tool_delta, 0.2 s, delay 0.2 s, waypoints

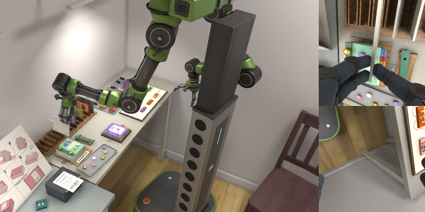R 240 1050 1548, -32 91 26, -72 -41 57, 126, tips 0 -75 146, 12 74 147, -12 74 147. L -404 1022 1210, -13 95 -28, 41 31 86, 0, tips 0 9 145, 12 -8 147, -12 -8 147. Base. Camera 1179, 5 59 81, 100 -8 0

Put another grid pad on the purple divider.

R500500500501501500500i500500500m500500500 L421544486540499500500t500492496i500508497m500507497 B500500500
